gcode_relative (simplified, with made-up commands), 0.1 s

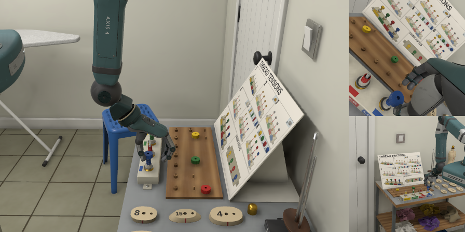R 468 -67 79, 0 0 -100, 98 -20 0, 42, tips 11 17 124, 21 74 125, 5 74 125. Camera 329 -836 615, 22 86 -46, 97 -25 0

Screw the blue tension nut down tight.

G91 G1 X-0.3 Y2.9 Z0.5 A-0.1 B0.0 C0.4 S40.1
